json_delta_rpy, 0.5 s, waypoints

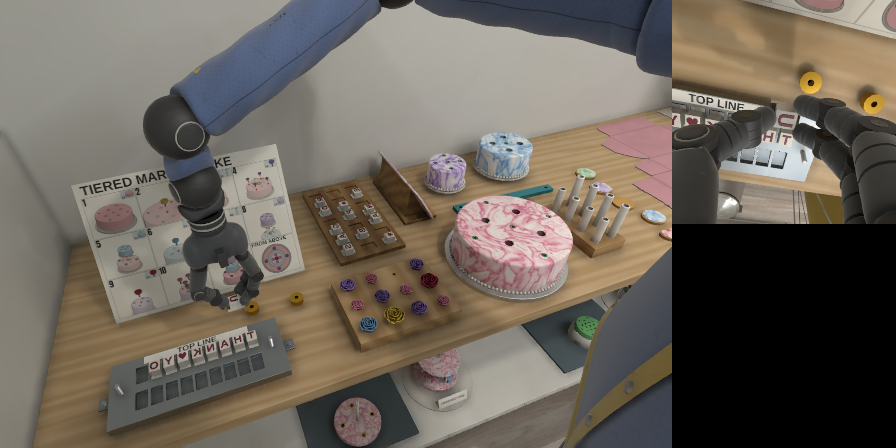R 735 -44 946, -2 -1 -100, -45 -89 2, 15, tips 0 -19 176, 15 18 177, -15 20 178. Camera 244 271 1563, 46 -62 -64, -82 -57 -3

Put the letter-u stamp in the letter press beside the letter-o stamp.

{"arm": {"position": {"x": 40.2, "y": 119.1, "z": -0.4}, "rotation": {"roll": -0.2, "pitch": -0.4, "yaw": 58.0}, "grip": 0.00, "thumb": {"thumb_x": 0.0, "thumb_y": 5.9, "thumb_z": -2.0}, "index": {"index_x": 0.0, "index_y": -3.0, "index_z": -1.2}, "middle": {"middle_x": 0.0, "middle_y": -5.7, "middle_z": -1.8}}}
